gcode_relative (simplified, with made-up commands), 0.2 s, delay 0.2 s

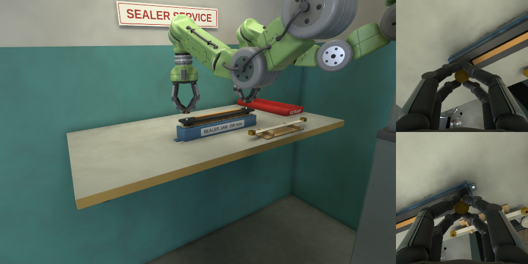R 466 -10 112, 0 0 -100, -37 -93 0, 3, tips 19 -10 146, 18 9 146, -18 7 146, -18 -8 147. L 464 270 113, 0 0 -100, -50 -87 0, 0, tips 19 7 146, 18 -8 146, -18 -8 146, -18 9 146. Base. Camera -249 625 288, 83 -46 -32, -50 -87 -4

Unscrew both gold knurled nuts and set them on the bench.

T1 G91 G1 X-0.5 Y-13.8 Z-0.2 A0.0 B0.0 C-3.6 S0.0
T2 G91 G1 X12.8 Y0.0 Z-0.5 A-0.1 B0.1 C-3.7 S0.0
